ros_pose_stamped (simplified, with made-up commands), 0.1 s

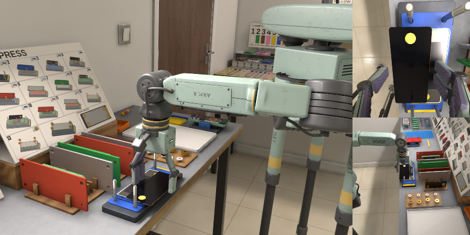R 650 -72 892, 0 0 -100, 47 -88 0, 86. Base. Camera 1034 572 1306, -54 -78 -31, -83 56 3
pose: {position: {x: 0.6499, y: -0.0724, z: 0.8924}, orientation: {x: 0.970, y: 0.241, z: -0.001, w: 0.002}}
gripper: {position: 0.0857}
base: {forward: 0.0000, left: 0.0000, turn_left: 0.000}

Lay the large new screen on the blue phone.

pose: {position: {x: 0.6500, y: -0.0722, z: 0.8926}, orientation: {x: 0.970, y: 0.242, z: -0.001, w: 0.002}}
gripper: {position: 0.0577}
